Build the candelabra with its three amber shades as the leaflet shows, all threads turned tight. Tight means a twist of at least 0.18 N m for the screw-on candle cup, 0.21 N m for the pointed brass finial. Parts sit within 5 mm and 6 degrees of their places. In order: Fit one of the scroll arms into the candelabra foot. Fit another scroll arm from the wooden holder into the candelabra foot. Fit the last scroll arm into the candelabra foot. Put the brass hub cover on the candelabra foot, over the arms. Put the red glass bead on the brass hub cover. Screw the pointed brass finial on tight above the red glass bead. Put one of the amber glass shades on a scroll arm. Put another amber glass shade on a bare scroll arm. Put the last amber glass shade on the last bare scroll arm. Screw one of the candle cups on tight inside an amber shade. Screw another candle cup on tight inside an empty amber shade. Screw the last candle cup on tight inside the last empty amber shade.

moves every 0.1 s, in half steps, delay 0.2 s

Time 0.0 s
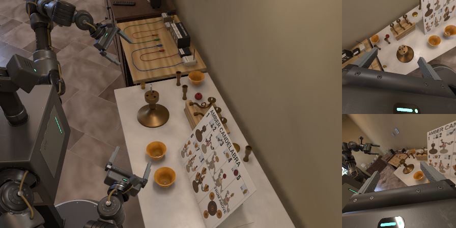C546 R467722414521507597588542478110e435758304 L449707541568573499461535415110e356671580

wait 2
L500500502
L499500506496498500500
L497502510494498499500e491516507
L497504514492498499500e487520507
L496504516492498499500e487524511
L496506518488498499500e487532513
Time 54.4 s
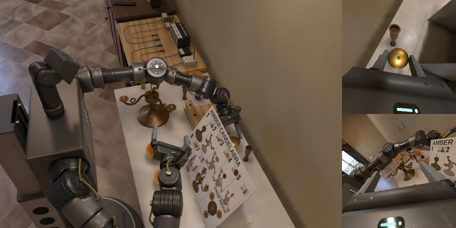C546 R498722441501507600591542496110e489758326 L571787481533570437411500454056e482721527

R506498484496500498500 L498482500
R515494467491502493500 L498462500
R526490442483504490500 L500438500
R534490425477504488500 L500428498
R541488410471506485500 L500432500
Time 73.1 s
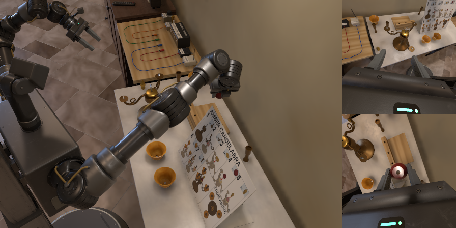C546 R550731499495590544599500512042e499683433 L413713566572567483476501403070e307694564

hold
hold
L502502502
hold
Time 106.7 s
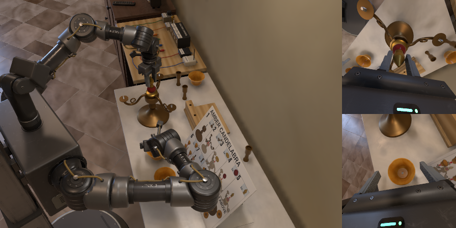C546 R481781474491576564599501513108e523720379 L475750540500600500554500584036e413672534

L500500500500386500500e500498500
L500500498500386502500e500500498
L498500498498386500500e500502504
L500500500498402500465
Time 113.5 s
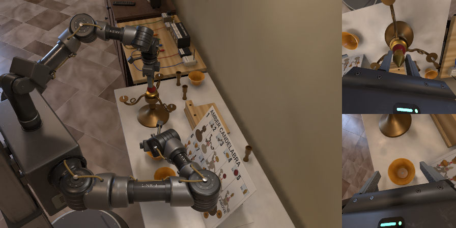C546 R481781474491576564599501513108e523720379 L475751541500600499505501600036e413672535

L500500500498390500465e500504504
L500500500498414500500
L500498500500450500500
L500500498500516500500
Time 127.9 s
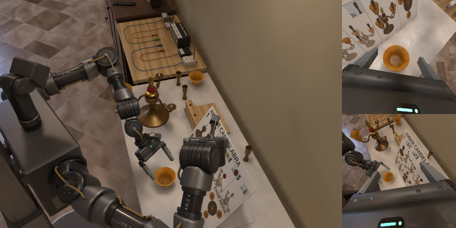C546 R526713423499567574600500501110e505701326 L491780439554572456437500422109e432706524

hold
hold
L504514498500502500500
L508530497
L513550495
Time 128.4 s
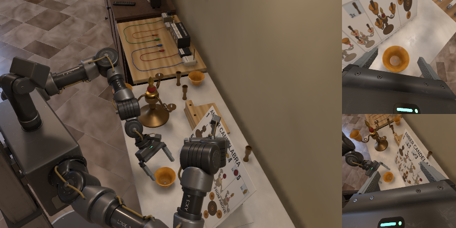C546 R527713422499567574600500501110e505701325 L491780438554572456437500422109e433706523

L513558495e509540487
L509552495
L504538496500500498494
R498500500 L500522500
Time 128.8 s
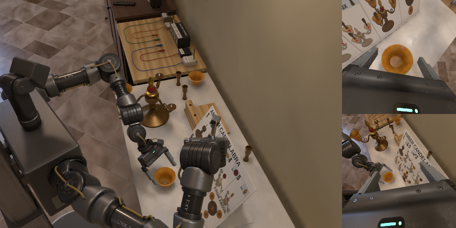C546 R527713423499567574600500501110e505701325 L493789437554572456437500423109e434713522

L500510500500500500500
L500502502500500500494
hold
L498500500500500500494
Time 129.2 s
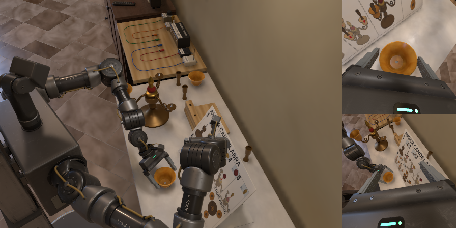C546 R527713423499567574600500501110e505701325 L494794437554571456437500423103e435717521

hold
L500500500500500500494
hold
L500500500500500500494
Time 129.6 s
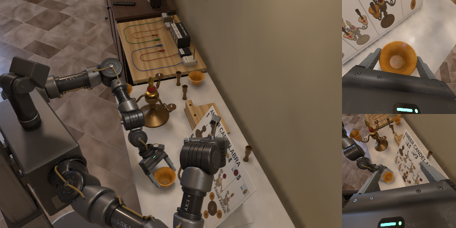C546 R527713423499567574600500501110e505701325 L494795437554571456437500423092e435717521

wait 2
L500484502
L501466508500498500500
L503446526500494500500
L503436549500492500500
L507434573500488500500
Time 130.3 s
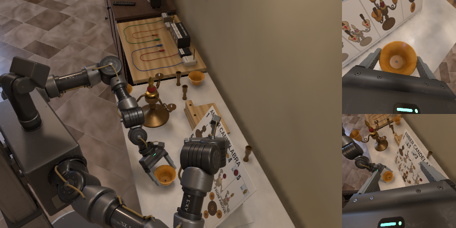C546 R527713423499567574600500501110e505701325 L494790438555572456437500422092e434715521

L507436589500484500500
L511436596498482500500
L511438596500482500500
L509438595500482500500e455446544
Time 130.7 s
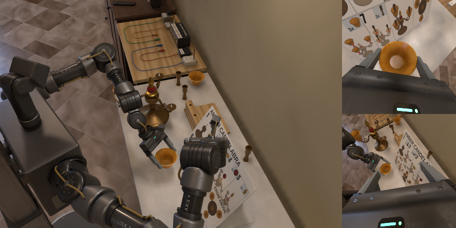C546 R527713423499567574600500501110e505701325 L495777453559572462445500416092e429705530

L508436597500480500500
L509438595500482500500
L511438596500482500500
L511438596500482500500
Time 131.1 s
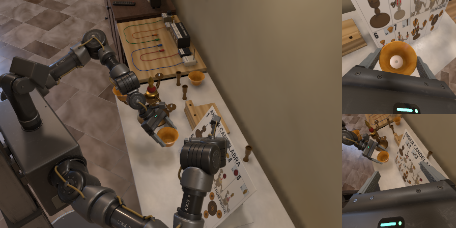C546 R527713423499567574600500501110e505701325 L497766470562571468455500411092e420695540

L510438598500482500500
L509442595500482500500
L507448593500482500500
L507454587500482500500
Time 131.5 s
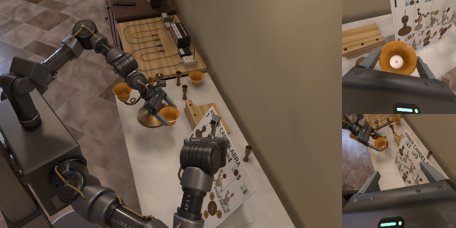C546 R527713423499567574600500501110e505701325 L500752492566571477468500405092e410687547

L506460579502484500500e471476511
L507472567502488500500e477482508
L506482557500490500500e481490508
L502504536500492500500
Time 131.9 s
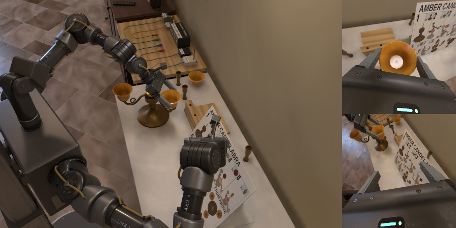C546 R527713423499567574600500501110e505701325 L501744508568572484478499402092e402682551

L502518520
L499524508
L500518502
hold
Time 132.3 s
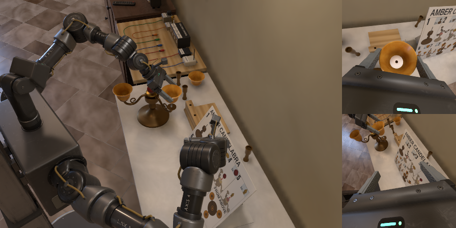C546 R527713423499567574600500501110e505701325 L502745516569572489483500401092e400682553

hold
hold
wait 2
L500508498
L500516498
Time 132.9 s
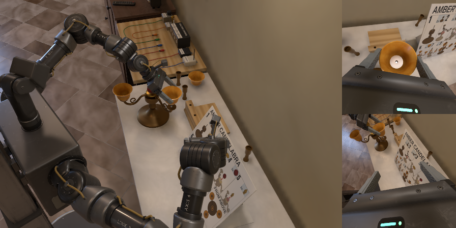C546 R527713423499567574600500501110e505701325 L502746516569572488483500401092e401684553

L500520498
L500516498500500498500
L500512500
L498508500
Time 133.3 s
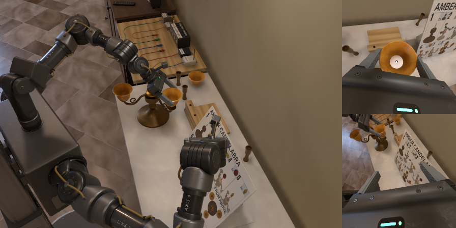C546 R527713423499567574600500501110e505701325 L502749516569572488483500401092e401685554

L498504500
hold
L500500500
hold
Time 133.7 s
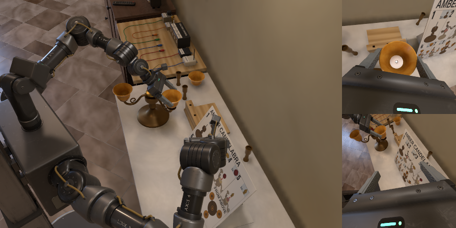C546 R527713423499567574600500501110e505701325 L502751516569571489484500401092e401687554

hold
L500510500
L498518500
L498518500
L500508502500500500517
L500502500
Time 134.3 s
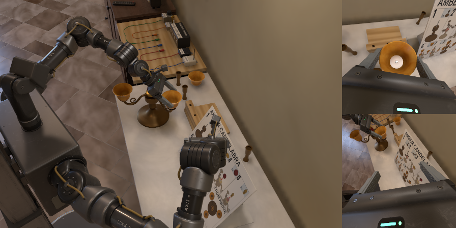C546 R527713423499567574600500501110e505701325 L502753516569571489483500401092e402688554

hold
hold
hold
hold
